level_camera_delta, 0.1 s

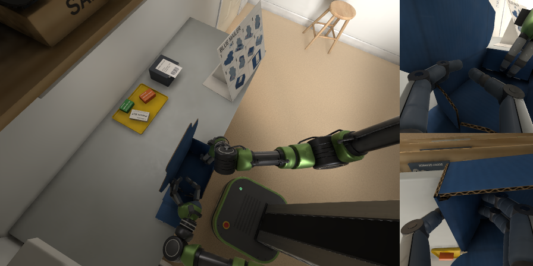R 105 788 236, -27 95 12, -42 -1 -91, 38, tips 0 -27 145, 12 32 146, -12 25 146. L 5 742 103, -22 2 97, 97 12 22, 20, tips 0 12 141, 12 -14 144, -12 -36 146. Base. Camera 1617, 8 92 38, 100 -9 0

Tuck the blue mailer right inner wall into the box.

R502505507500500500491t500506499i500495500m500494500 L501507500502500498512t500508503i500494502m500495500 B500500500
